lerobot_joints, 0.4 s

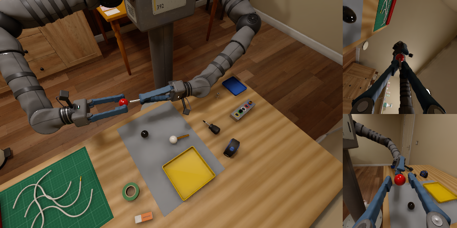R joints 69 90 -102 90 -24 91 -163, 400 -395 993, 21 97 -9, 95 -19 23, 50. L joints 72 2 -108 76 24 40 133, 417 -317 986, -21 -97 9, 27 3 96, 7. Camera 783 -417 1475, -44 28 -86, 53 85 0
{"right_j1.pos": 69.1, "right_j2.pos": 89.6, "right_j3.pos": -102.4, "right_j4.pos": 89.9, "right_j5.pos": -24.4, "right_j6.pos": 91.3, "right_j7.pos": -163.4, "right_grip.pos": 40, "left_j1.pos": 72.1, "left_j2.pos": 1.6, "left_j3.pos": -108.2, "left_j4.pos": 76.0, "left_j5.pos": 24.3, "left_j6.pos": 40.2, "left_j7.pos": 132.9, "left_grip.pos": 6}

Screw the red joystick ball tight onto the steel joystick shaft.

{"right_j1.pos": 69.1, "right_j2.pos": 89.6, "right_j3.pos": -102.4, "right_j4.pos": 89.9, "right_j5.pos": -24.5, "right_j6.pos": 91.4, "right_j7.pos": -163.4, "right_grip.pos": 1, "left_j1.pos": 72.1, "left_j2.pos": 1.6, "left_j3.pos": -108.2, "left_j4.pos": 76.0, "left_j5.pos": 24.3, "left_j6.pos": 40.2, "left_j7.pos": 132.9, "left_grip.pos": 0}
